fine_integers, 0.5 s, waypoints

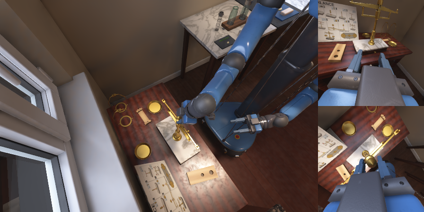R 708 -6 364, 17 -34 -93, -51 -84 21, 38. L 438 137 208, 88 -42 -21, -43 -90 0, 50. Base. Camera 909 241 1054, -18 -45 -88, -87 48 -6
70781,-625,36380,27364,-7126,3714,3843,43789,13705,20816,21953,-4972,17698,5036,0,0,0

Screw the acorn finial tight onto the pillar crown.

70775,-756,36237,29928,3449,701,3843,43780,13706,20820,21977,-4977,17677,5036,-11,2,3
